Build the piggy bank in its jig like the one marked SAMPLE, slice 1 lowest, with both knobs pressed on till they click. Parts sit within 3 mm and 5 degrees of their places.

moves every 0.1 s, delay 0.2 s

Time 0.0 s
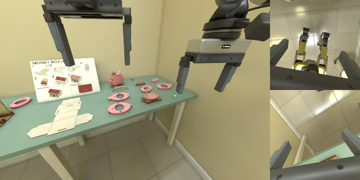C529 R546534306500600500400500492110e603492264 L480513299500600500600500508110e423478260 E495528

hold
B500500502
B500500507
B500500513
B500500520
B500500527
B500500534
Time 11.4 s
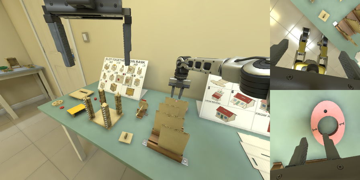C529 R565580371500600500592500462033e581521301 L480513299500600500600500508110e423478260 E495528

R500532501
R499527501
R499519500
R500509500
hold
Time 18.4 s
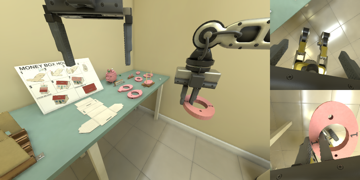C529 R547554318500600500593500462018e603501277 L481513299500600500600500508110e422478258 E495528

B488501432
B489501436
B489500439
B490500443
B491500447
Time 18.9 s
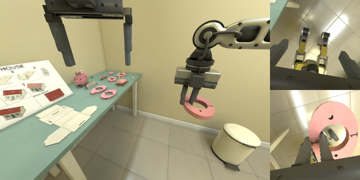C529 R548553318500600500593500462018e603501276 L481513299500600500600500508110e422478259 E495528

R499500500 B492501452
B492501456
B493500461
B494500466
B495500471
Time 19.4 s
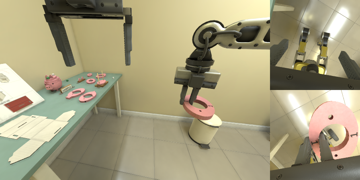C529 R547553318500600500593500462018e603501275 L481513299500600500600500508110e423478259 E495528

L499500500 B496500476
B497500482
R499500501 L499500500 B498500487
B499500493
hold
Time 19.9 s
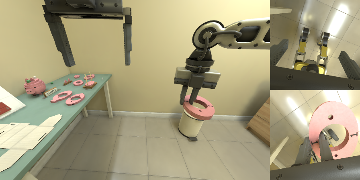C529 R547554318500600500593500462018e604501274 L481513299500600500600500508110e423478260 E495528

B505500500
B514500500
B523500500
B532500500
B539500500
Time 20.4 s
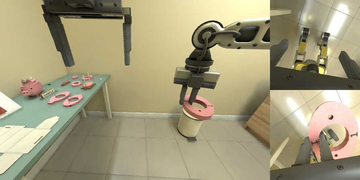C528 R547553318500600500593500462018e604501273 L480513299500600500600500508110e423478259 E495528

B546500501
B552500501
B557500500
B561500500
B564500501
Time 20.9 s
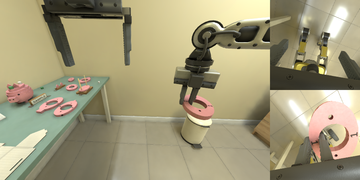C529 R547553318500600500593500462018e604501271 L480513299500600500600500508110e423478257 E495528

B567500501
B568500501
B568500501
B567500501
B564500500
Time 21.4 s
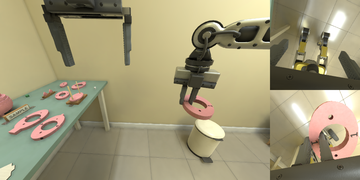C529 R547554318500600500593500462018e604501270 L480513299500600500600500508110e423478256 E495528

B561500500
B557500501
B552500501
B545500500
B538500500
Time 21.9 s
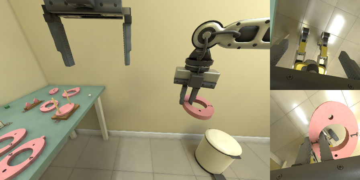C529 R547554318500600500593500462018e604501270 L480513299500600500600500508110e423478257 E495528

B531500501
B523500501
B514500500
B506500500
hold
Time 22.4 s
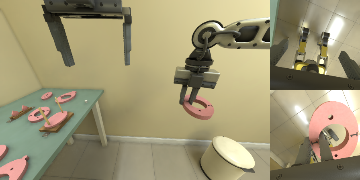C529 R547554318500600500593500462018e604501273 L480513299500600500600500508110e423478259 E495528

hold
hold
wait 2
B501500503
B502500510
B504500517
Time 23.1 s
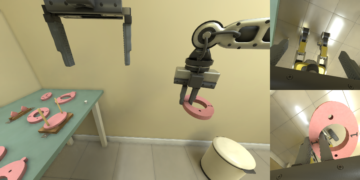C529 R547553318500600500593500462018e604501274 L480513299500600500600500508110e423478260 E495528

B507500524
B509500532
R499500501 B510500539
L499500500 B512501545
B513501550
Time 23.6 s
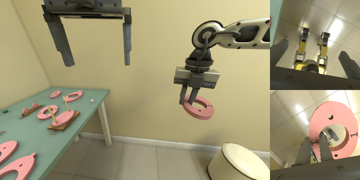C529 R547554318500600500593500462018e604501274 L480513299500600500600500508110e423478260 E495528

B515501556
B516501561
B517501566
R499500500 B518501570
B519501574
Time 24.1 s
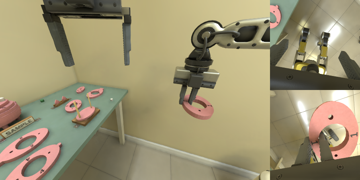C529 R547553318500600500593500462018e604501274 L480513299500600500600500508110e423478260 E495528

L499500500 B520501577
B521502579
B521502580
B521502581
B521501582
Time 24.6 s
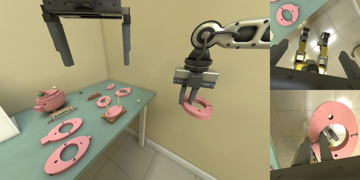C529 R547553318500600500593500462018e604501274 L480513299500600500600500509110e422478260 E495528

B521501581
B521502580
B520502578
B519501576
B519501573
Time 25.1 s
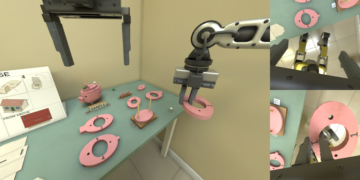C529 R547553318500600500593500462018e604501274 L480513299500600500600500508110e422478260 E495528

B518501569
B517501564
B516501560
B514501555
B513501549
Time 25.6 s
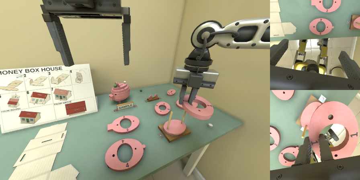C529 R547553318500600500593500462018e604501274 L480513299500600500600500508110e423478260 E495528

L501500499 B511500543
R501500500 B509500536
B508500529
B506500523
B504500516
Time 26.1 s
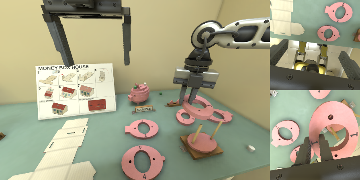C529 R547553318500600500593500462018e604501274 L480513299500600500600500508110e423478260 E495528

R501500499 L501500500 B502500508
hold
hold
hold
hold
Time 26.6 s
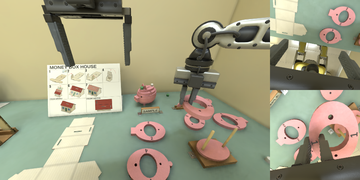C529 R547554318500600500592500462018e604501274 L481513299500600500600500508110e423478260 E495528

E498501
E481505
E452512
E421519
E404523
E406523
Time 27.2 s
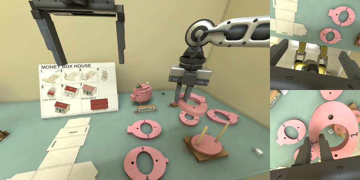C530 R540553321500600500595500469018e600500281 L475513297500600500599500516110e421477254 E491529

E430517
hold
hold
hold
hold
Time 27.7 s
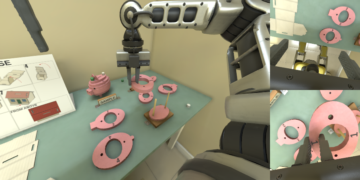C536 R497551330500600500599500512018e568498319 L448510281500600500583500556110e416475219 E466535

hold
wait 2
R502500501500492500500
R505500503500482500500
R508501505500473500500
R509502506500466500500
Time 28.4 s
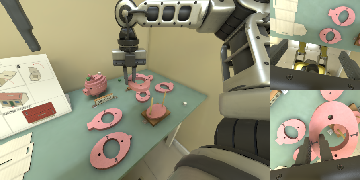C536 R495550330500600500598500518018e567498320 L447510280500600500582500557110e416475218 E465535

R510501506500462500500
R511501507500461500500e509508501
R511501507500461500500e509507500
R510501506500461500500e508509501
R510501506500461499500e507510501
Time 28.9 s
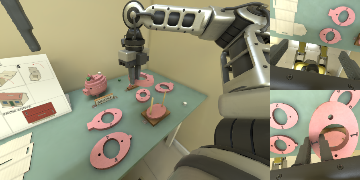C536 R500551333500600500568500574018e571504322 L447510280500600500582500557110e416475218 E465535

R511501507500461499500e507508500
R511501507500461500500
R510501506500461500500
R510502506500462500500
R510501507500463500500
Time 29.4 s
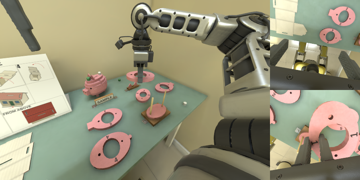C536 R506551337500600500500500600018e576509322 L447510280500600500582500557110e416475218 E465535

R508501505500470500500
R506500503500478500500e504501498
R503500502500488500500
hold
hold
